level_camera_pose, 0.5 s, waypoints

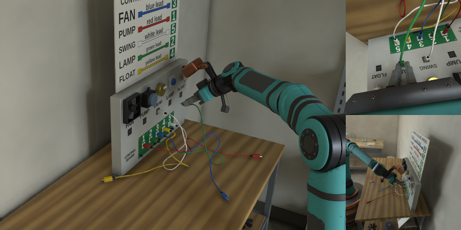R 82 601 1378, -70 62 37, -45 2 -89, 12. Base. Camera 778, 2 43 90, 100 -4 0
R520650594430562537455502411012 B500500500

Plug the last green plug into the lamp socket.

R513655602426556538454500411000
